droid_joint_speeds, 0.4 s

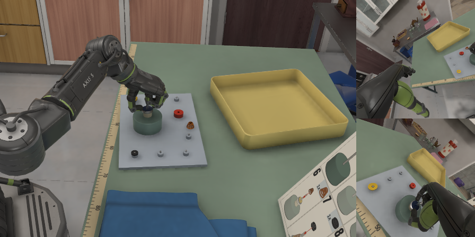R joints 61 62 -57 114 53 -75 48, 505 -273 63, 1 0 -100, 100 2 1, 14, tips 17 26 107, 18 65 108, 7 45 63, -10 42 56, -22 42 51. L joints 122 25 -79 105 88 -99 80, 426 36 320, 0 0 -100, -100 0 0, 96, tips 15 12 123, 21 -106 124, 4 -106 125, -13 -107 122, -28 -104 102. Torso joints 298. Base. Camera 242 -1106 674, 31 75 -59, 93 -36 4

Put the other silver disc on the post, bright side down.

[0.00, 0.00, 0.00, 0.00, 0.00, 0.00, 0.00, 0.75, 0.000, -0.010, -0.001, -0.002, 0.015, 0.000, 0.000, -0.008, 0.018, 0.000, -0.001, 0.010, 0.001, -0.006, 0.016, 0.00, 0.00, 0.00, 0.00, 0.00, 0.00, 0.00, 0.00, 0.000, 0.000, 0.000, 0.000, 0.000, 0.000, 0.000, 0.000, 0.000, 0.000, 0.000, 0.000, 0.000, 0.000, 0.000, 0.000, 0.000, 0.000, 0.000]
